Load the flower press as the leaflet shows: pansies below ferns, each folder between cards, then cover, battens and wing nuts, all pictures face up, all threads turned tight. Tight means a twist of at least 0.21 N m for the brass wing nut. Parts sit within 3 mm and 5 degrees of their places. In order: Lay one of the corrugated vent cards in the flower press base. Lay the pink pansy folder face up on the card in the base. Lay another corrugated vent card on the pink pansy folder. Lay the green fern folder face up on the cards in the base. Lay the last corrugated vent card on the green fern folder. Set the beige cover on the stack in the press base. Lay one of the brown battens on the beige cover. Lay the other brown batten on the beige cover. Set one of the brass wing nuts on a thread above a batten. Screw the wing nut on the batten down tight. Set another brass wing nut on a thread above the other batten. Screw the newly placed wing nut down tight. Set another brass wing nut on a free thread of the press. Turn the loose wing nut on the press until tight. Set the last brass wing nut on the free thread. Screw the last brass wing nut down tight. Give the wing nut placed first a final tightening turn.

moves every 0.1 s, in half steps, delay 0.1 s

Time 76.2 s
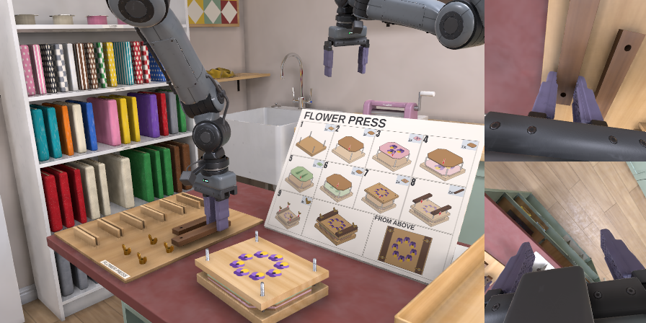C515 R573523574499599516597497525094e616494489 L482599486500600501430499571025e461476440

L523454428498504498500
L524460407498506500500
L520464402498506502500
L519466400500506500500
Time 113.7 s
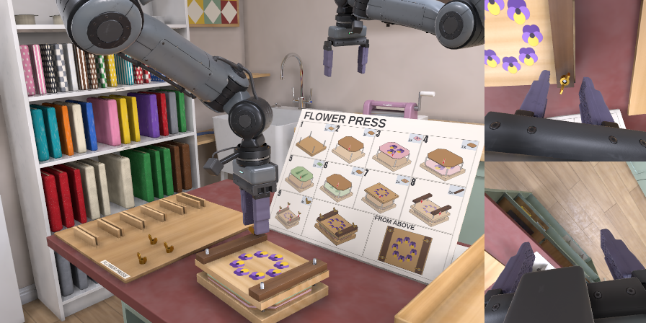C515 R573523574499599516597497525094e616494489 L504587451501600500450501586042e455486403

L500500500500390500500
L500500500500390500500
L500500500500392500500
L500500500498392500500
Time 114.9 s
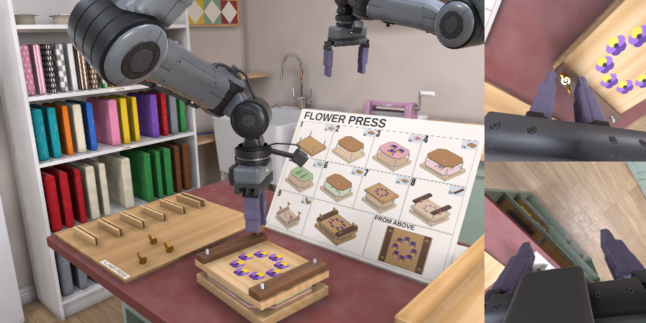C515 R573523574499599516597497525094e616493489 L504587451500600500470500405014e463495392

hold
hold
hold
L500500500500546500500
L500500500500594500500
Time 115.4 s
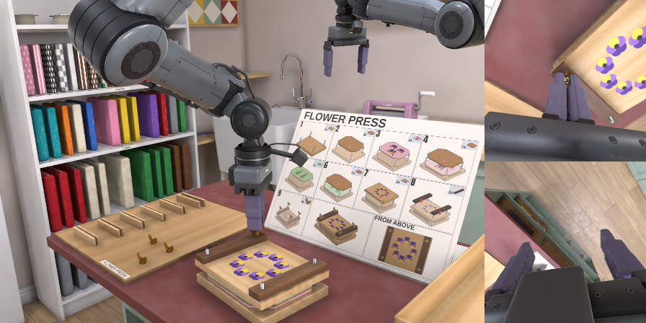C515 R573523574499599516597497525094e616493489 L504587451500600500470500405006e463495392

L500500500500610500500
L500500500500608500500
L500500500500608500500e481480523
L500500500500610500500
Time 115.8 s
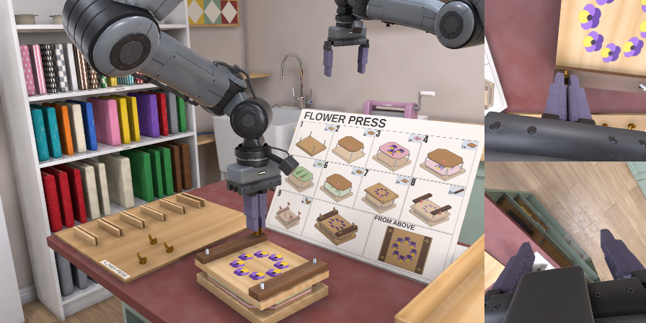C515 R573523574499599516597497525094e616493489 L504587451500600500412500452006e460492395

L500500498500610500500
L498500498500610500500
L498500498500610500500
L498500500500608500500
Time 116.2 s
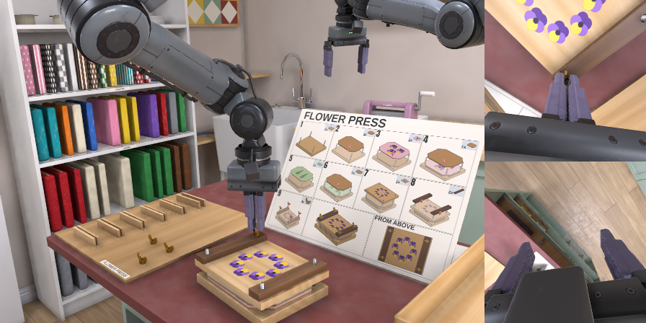C515 R573523574499599516597497525094e616493489 L504587451501600500410501543006e456488400

L498498500500608500500
L498498500500610500500
L498500500500610500500
L500500500502610500500
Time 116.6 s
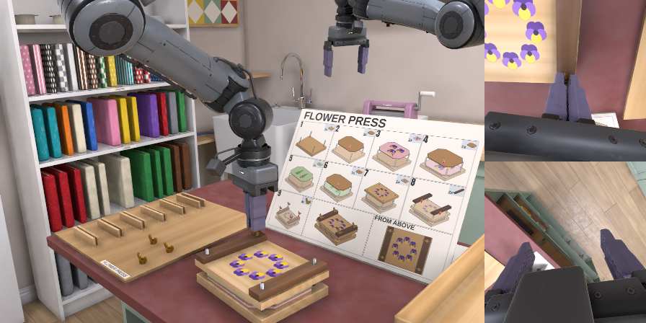C515 R573523574499599516597497525094e616493489 L504587451501600499461501592006e455486403

L500500502502610500500
L500500500500610500500
L500500500500608500500
L500500500500608500500e493486519
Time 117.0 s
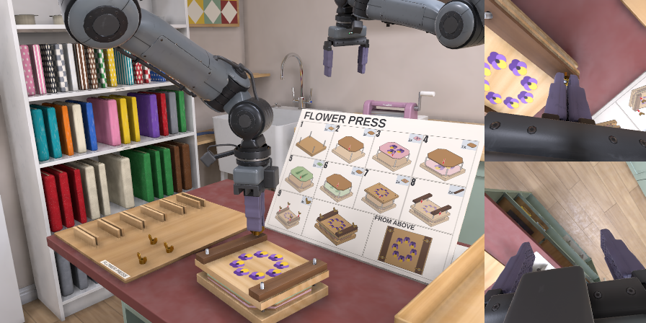C515 R573523574499599516597497525094e616493489 L504587451500600499543500590006e454483406

L500500500500610500500
L500500500500610500500
L500500498502610500500
L500500498502608498500
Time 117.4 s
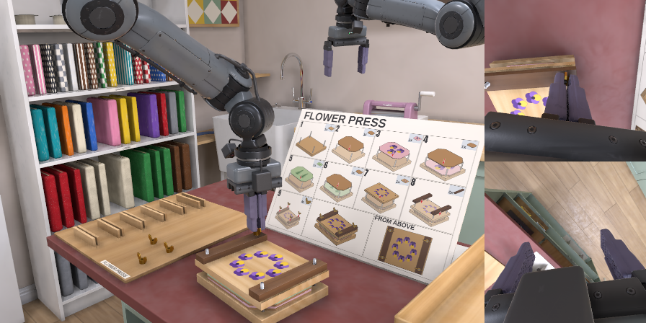C515 R573523574499599516597497525094e616494489 L504587451500600499596500529006e453481410

L498500498500608500500
L498500500500610500500
L498500500500610500500
L498500500500608500500e497486521
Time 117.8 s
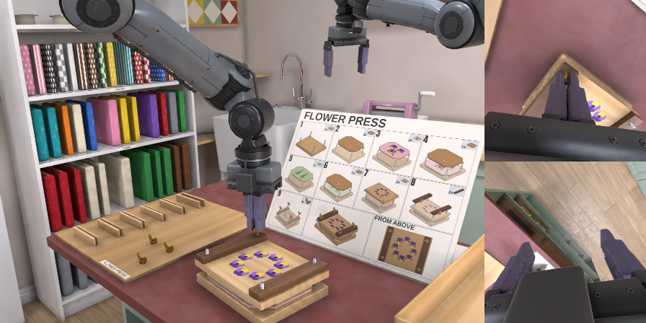C515 R573523574499599516597497525094e616494489 L504587451501600500585499448006e452478412

L498500500500608500500
L498500500500602500536
L498498500500564500500
hold
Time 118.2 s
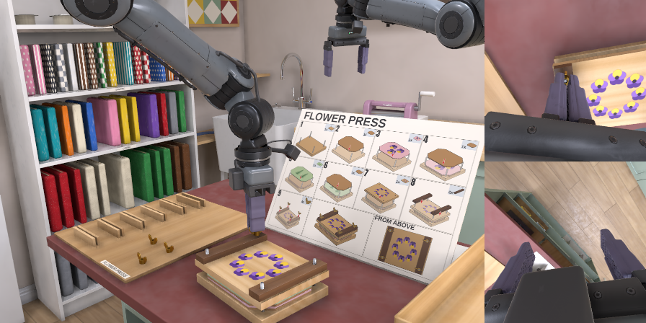C515 R573523574499599516597497525094e616493489 L504587451500600499521499402006e451476416

hold
L500500500500500500500
hold
hold
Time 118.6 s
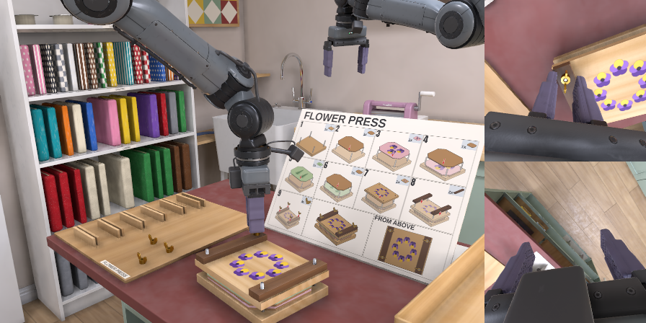C515 R573523574499599516597497525094e616493489 L504587451500600499511499401032e451475417

hold
L502500500500492500500
L502500500500454500500
L500500502500412500500
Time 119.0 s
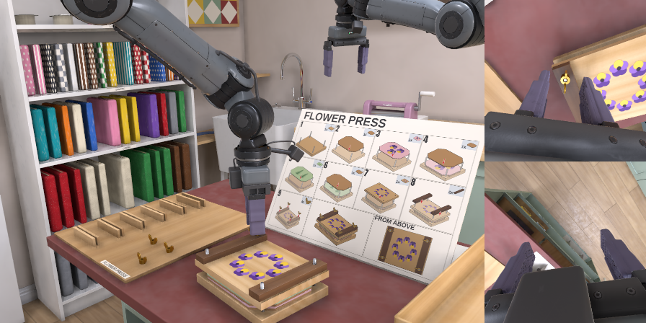C515 R573523574499599516597497525094e616493489 L504587451500600499519499402042e451476416

L498500500500394500500
L500500500500392502500
L500500500500392502500
L500500500500390500500
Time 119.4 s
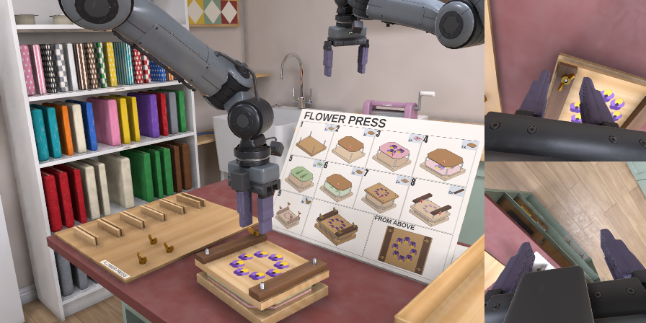C515 R573523574499599516597497525094e616493489 L504587451500600500577500436042e451478413

L498500498500390500500
L500500500500390500500e503508491
L502500502500392500500
L500500502500392500500
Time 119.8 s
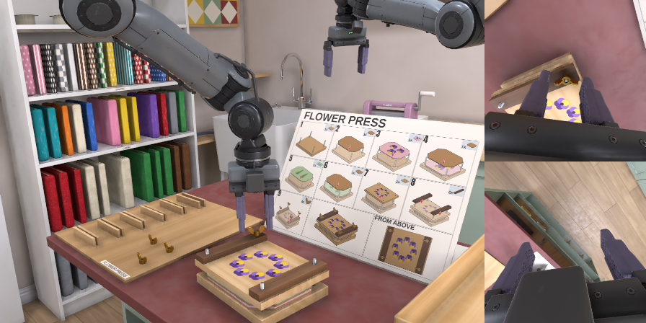C515 R573523574499599516597497525094e616494489 L504587451500600500599500515042e452480410

L500502498498392500500
L500500500498392500500
L500500502500390500500
L500500500500390500500
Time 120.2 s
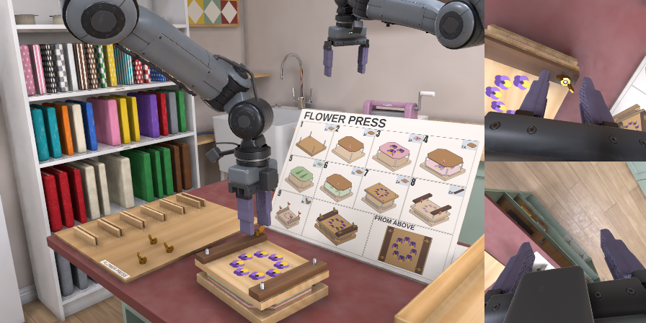C515 R573523574499599516597497525094e616494489 L504587451501600500556500583042e453483407

L500500498498390500500
L500500500498392500500
L502500500500392500500
L502500500500390502500
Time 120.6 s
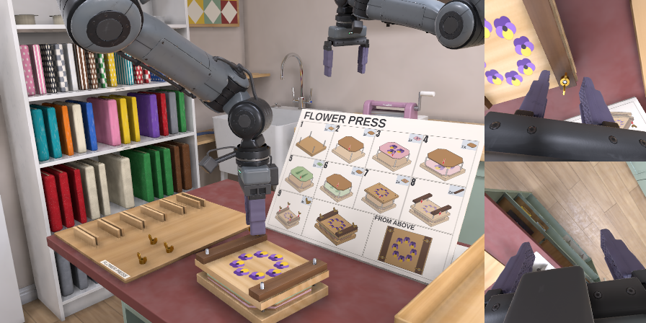C515 R573523574499599516597497525094e616494489 L504587451501600499475501597042e455486403

L500500500498392500500e509510491
L500500502500392500500
L498500500500392500500
L500500498500390500500
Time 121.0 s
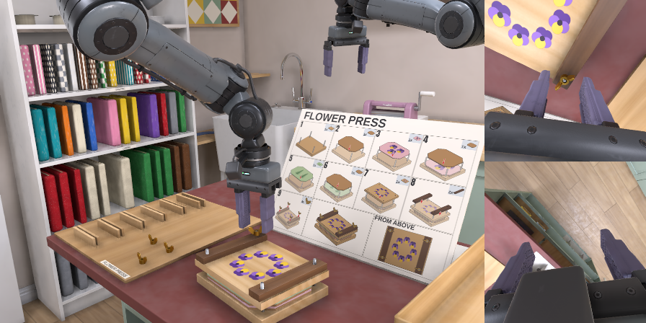C515 R573523574499599516597497525094e616493489 L504587452500600500411500546042e457488400

L500500500498390500500
L502500500498392500500
L500500500500392500500
L500500500500390502466e512514486
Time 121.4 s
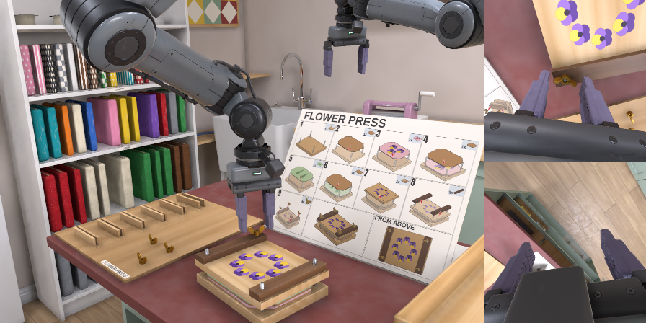C515 R573523574499599516597497525094e616493489 L504587451501600499406500465042e460492396

L500500500500390500500
L500500502500398500500
L500500500498438500500
L500500500500480500500
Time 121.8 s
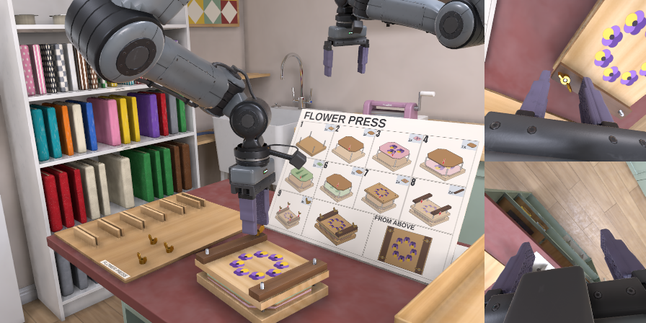C515 R573523574499599516597497525094e616493489 L504587451501600500461500408034e463495392

hold
L500500500500500500500
hold
hold
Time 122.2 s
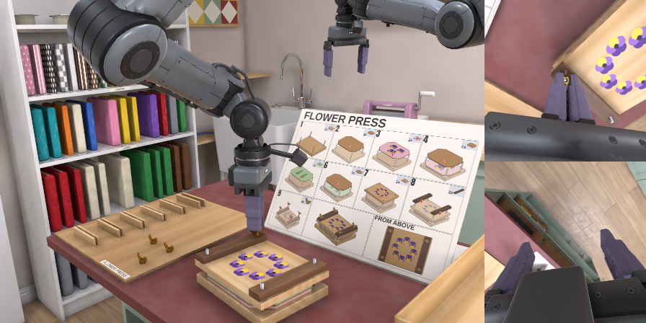C515 R573523574499599516597497525094e616493489 L504587451501600500470500405007e463495392

hold
L500502500500548500500
L500502500500594500500
L500500500500608500497
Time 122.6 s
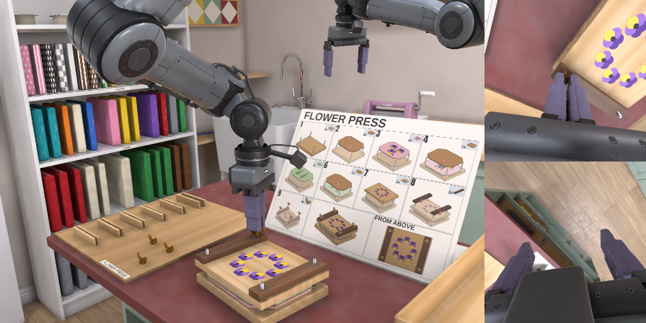C515 R573523574499599516597497525094e616493489 L504587451501600499447500415007e463495393

L500500500500608500500
L500500500500608500500
L498500498500610500506e483480519
L498500498502610500500
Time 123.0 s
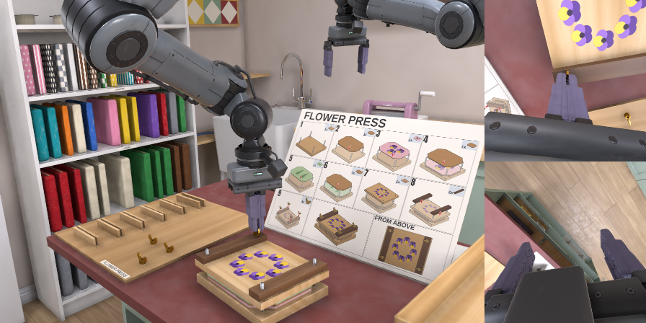C515 R573523574499599516597497525094e616494489 L504587451500600499402500481002e460492397

L498500498500608500500
L498500498500608500500
L500500500500610500500
L498500500500610500497
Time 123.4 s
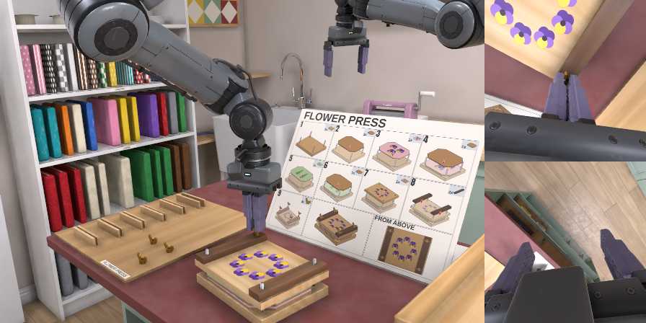C515 R573523574499599516597497525094e616493489 L504587451501600499420501560007e457488400

L498500502502610500500
L500500500502608500500
L500498500500608500500
L500498500500610500505e491484522
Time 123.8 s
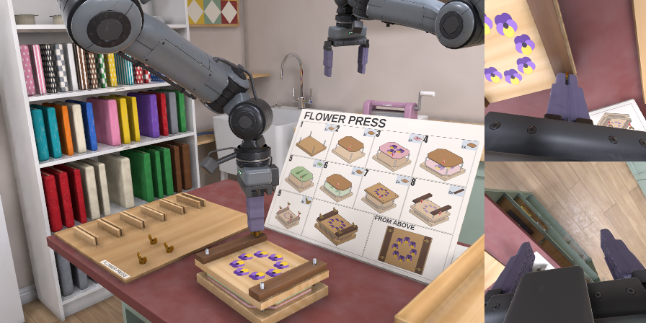C515 R573523574499599516597497525094e616493489 L504587451501600500491500600002e455485403

L500498500502610500500
L500498500500610500500
L500498500500610500500
L500500500500610500500
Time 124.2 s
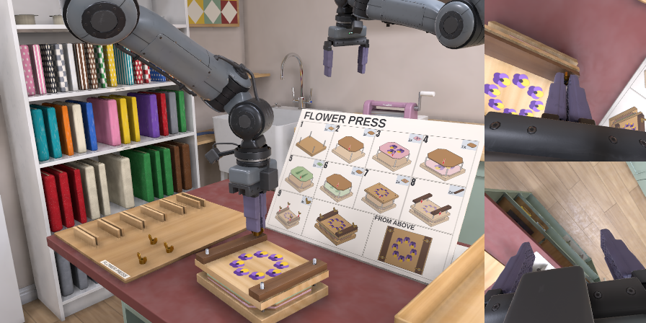C515 R573523574499599516597497525094e616493489 L504587451500600499569500573007e453482407

L500500500500608500497
L500500498500608500500
L500500498500610498500
L500500498500610498509
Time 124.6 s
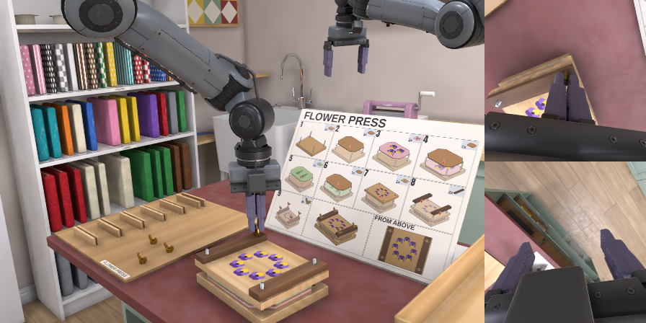C515 R573523574499599516597497525094e616493489 L504587451500600499599499487007e452480411

L498500500502608500500
L498500500502610500500
L498500500500610500500e495484521
L498500500500608500500
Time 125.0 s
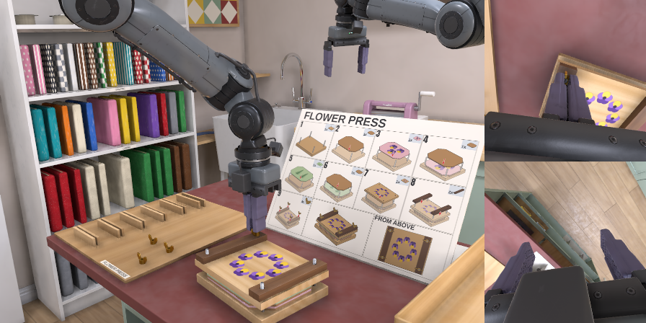C515 R573523574499599516597497525094e616493489 L504587451501600500565499424006e451478413

L500500500500600500536
L500500500500564500500
hold
hold
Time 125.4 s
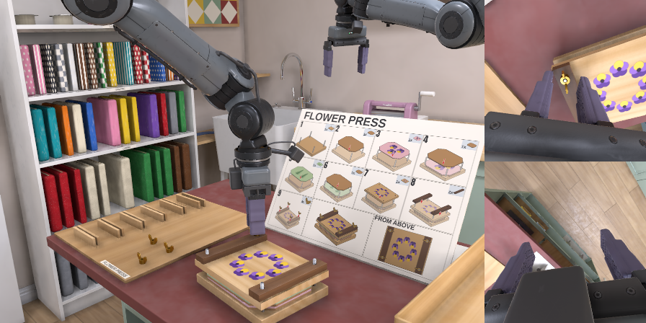C515 R573523574499599516597497525094e616493489 L504587451500600499512499401041e451475417

L500500500500492500500
L500500500500456500500
L500500500500418500500
L500500500500402500500
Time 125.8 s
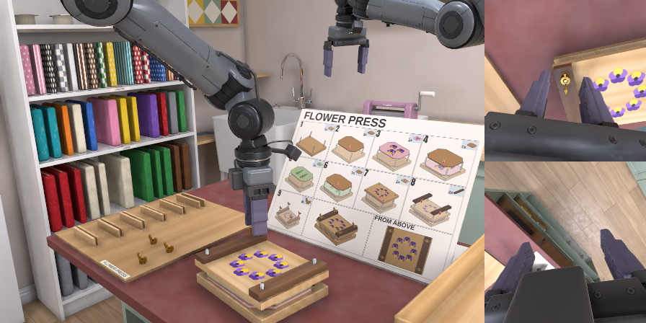C515 R573523574499599516597497525094e616493489 L504587451500600499534499406042e451476416

L500500500500400500500
L500500500500398500500
L500500500500398500500
L500500500498400500500
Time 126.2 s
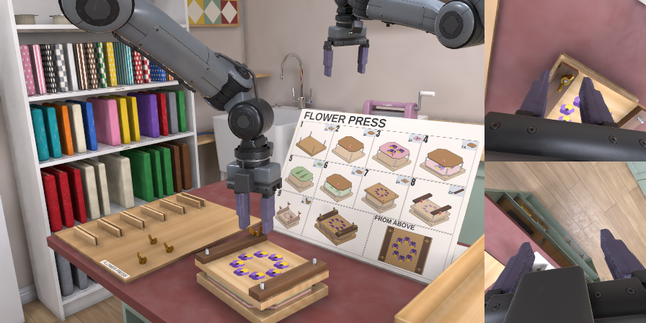C515 R573523574499599516597497525094e616493489 L504587451501600500594499465042e452479412

L498500500498400500500
L500500500500398502500
L500500498500398502500e503508491
L502500500500400500500
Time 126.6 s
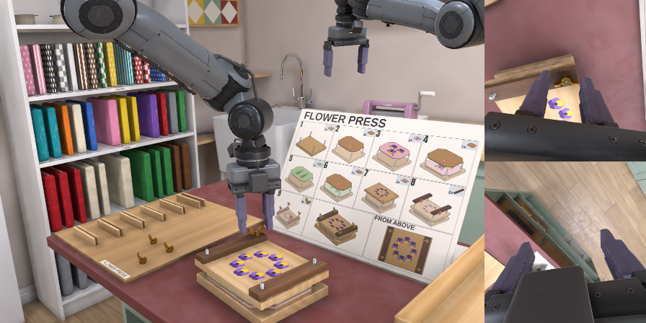C515 R573523574499599516597497525094e616493489 L504587451500600500595500532042e452481409

L498500502500398500466
L500500500498398500500
L500500500498406500500
L500500500500442500500
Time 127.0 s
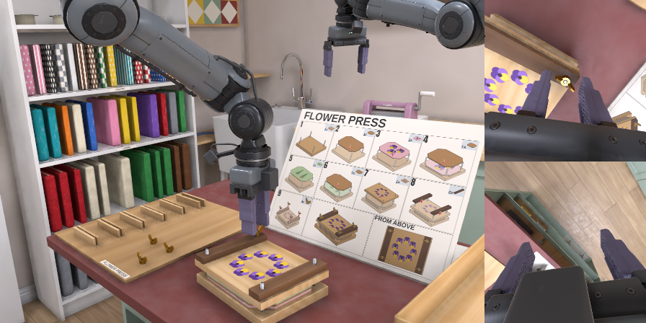C515 R573523574499599516597497525094e616494489 L504587451501600499545500589032e453483407

hold
L502500500500498500500
hold
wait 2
L500500500500542500500
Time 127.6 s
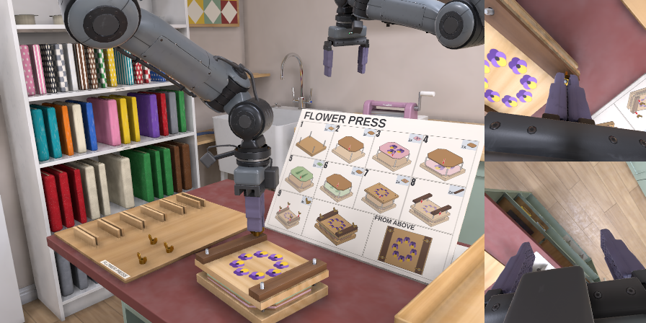C515 R573523574499599516597497525094e616494489 L504587451500600500530500595006e454484406

L500500500500582500500
L500500500500594500500
L500500500500596500500
L500500500500596500500
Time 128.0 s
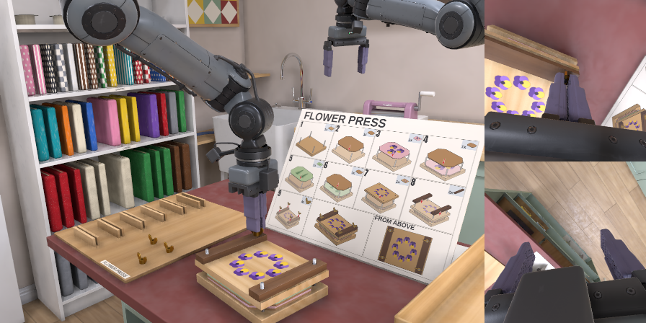C515 R573523574499599516597497525094e616494489 L504587451500600499577500563006e453482408

L500500500502596500500
L500500500502596498500e494484515
L500500500500596500500
L500500500500596500500
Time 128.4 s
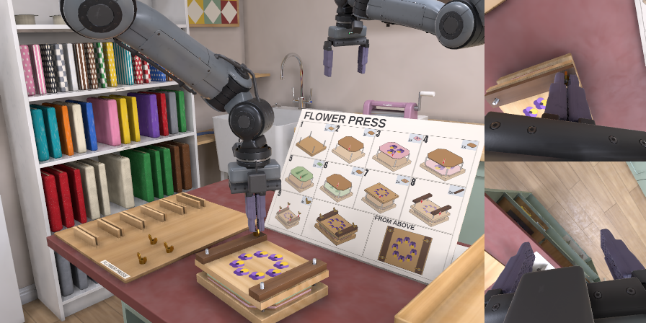C515 R573523574499599516597497525094e616494489 L504587451501600500600499504006e452480411

L500500500500596500500
L500500500500596500500
L500500500500596500500
L500500500500598500500
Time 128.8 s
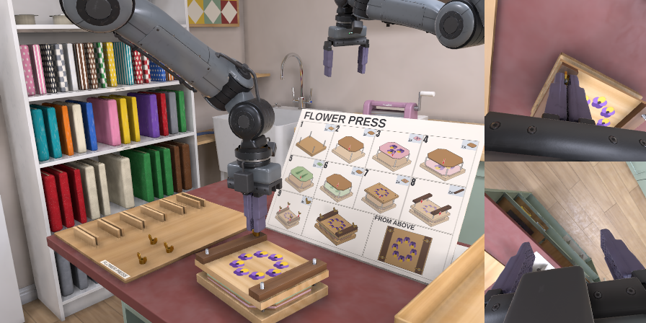C515 R573523574499599516597497525094e616493489 L504587451500600500577500436006e452478414

L500500500500590498500
L498500500500556498500
hold
hold
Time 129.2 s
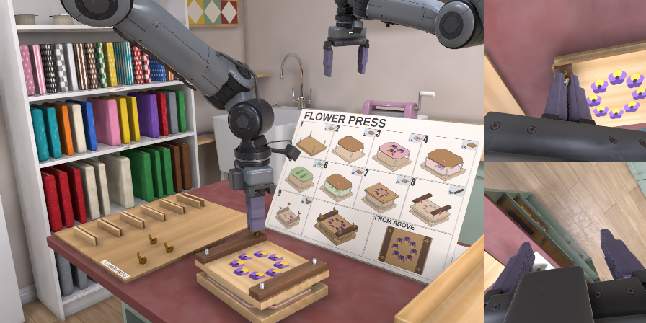C515 R573523574499599516597497525094e616493489 L504587451501600499526499403006e451476416

hold
L500500500500500502524
hold
L500500500
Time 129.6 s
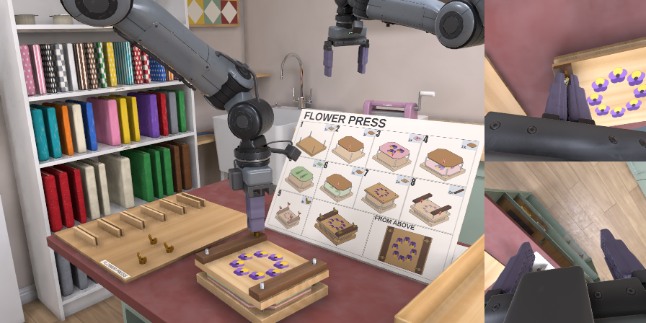C515 R573523574499599516597497525094e616493489 L504587451500600499525499403006e451476416

hold
hold
hold
L500488500500498500494
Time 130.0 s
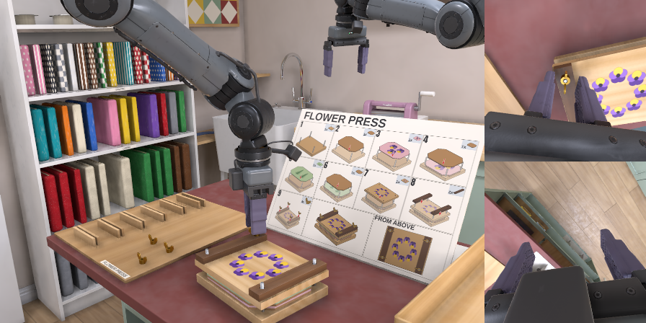C515 R573523574499599516597497525094e616493489 L504587451500600499525499403030e451476416

L498468500500494500500
L487460508500482500500
L470468515500464500500
L455482521500450500500
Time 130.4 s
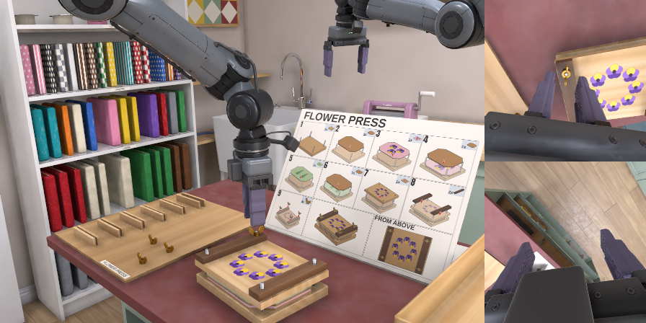C515 R573523574499599516597497525094e616493489 L503582452500600500532500405030e449473415

L443494527500440500500
L437500528500436500500
L435506526500436500500
L435510526500436500500
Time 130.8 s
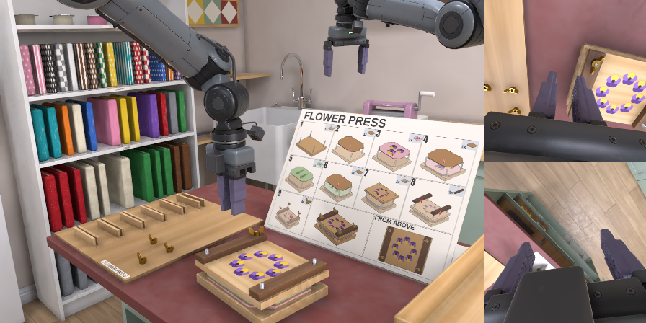C515 R573523574499599516597497525094e616493489 L489580458500600500573500432024e447469411

L435512526500436500500
L435512526500438502500e498494500
L435512524500436502500e499496504
L437512524500436500500
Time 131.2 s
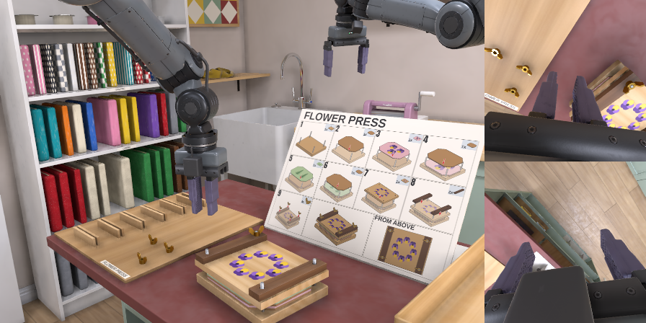C515 R573523574499599516597497525094e616493489 L476582463500600500595500469024e447469411

L439512521500436500500
L437510522500436500500
L437510522500438500500
L440510519500440500500
